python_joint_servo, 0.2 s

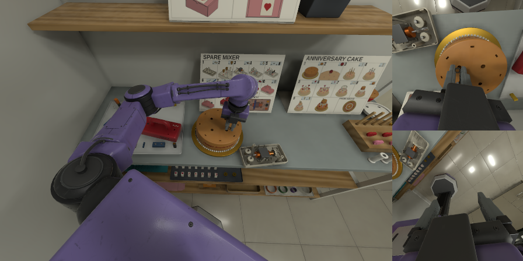R joints 163 74 57 118 8 -152 109, 342 -319 375, 0 0 -100, 0 -100 0, 94. L joints 78 33 105 97 -57 -123 -59, 504 100 125, 0 0 -100, -27 96 0, 14. Torso joints 780. Base. Head 31 55. Camera 112 37 624, 49 29 -82, 52 -86 0
right.servo_j([2.842, 1.284, 0.992, 2.056, 0.142, -2.648, 1.908])
right.gripper.move(0.094)
left.servo_j([1.353, 0.574, 1.827, 1.700, -0.991, -2.150, -1.029])
left.gripper.move(0.014)
torso.move(0.780)
base.move(0.000, 0.000, 0.000)
head.move(0.541, 0.962)

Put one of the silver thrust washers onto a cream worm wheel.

right.servo_j([2.841, 1.285, 0.993, 2.056, 0.141, -2.647, 1.907])
left.servo_j([1.379, 0.389, 1.787, 1.615, -1.013, -2.125, -0.947])
left.gripper.move(0.000)
head.move(0.539, 0.962)
